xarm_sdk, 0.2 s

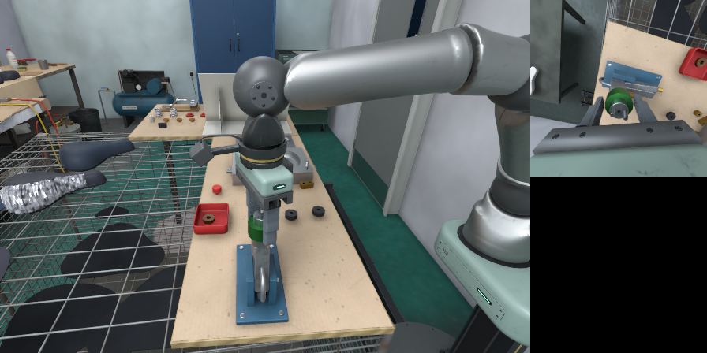R 641 126 187, 0 0 -100, 34 -94 0, 54. Base. Camera 671 506 494, -8 -87 -49, -100 8 2
arm.set_servo_cartesian([640.7, 126.5, 186.7, -180.0, 0.3, 20.0])
arm.set_gripper_position(415)
base.move(0.0, 0.0, 0.0)

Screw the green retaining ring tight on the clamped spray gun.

arm.set_servo_cartesian([640.8, 125.5, 186.7, -180.0, 0.3, 45.0])
base.move(0.0, -0.2, 0.0)
